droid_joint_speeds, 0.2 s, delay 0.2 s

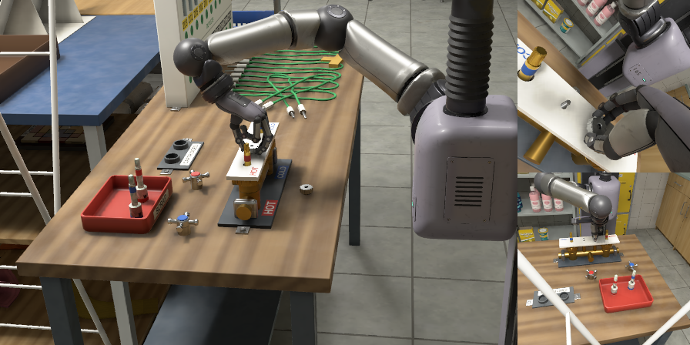R joints 123 34 62 82 -33 -111 -127, 425 -123 910, 0 0 -100, -99 14 0, 18, tips 13 24 104, 20 55 105, 5 55 105, -8 34 53. Torso joints 594. Base. Camera 168 1147 1495, 17 -88 -44, -99 -16 -6

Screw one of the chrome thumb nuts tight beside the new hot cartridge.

[0.49, 0.56, -0.38, 0.62, 0.08, 1.16, 1.52, 0.96, -0.001, 0.002, -0.003, 0.000, 0.000, 0.000, 0.000, 0.000, 0.000, 0.000, 0.000, -0.005, 0.000, 0.000, 0.000, 0.00]
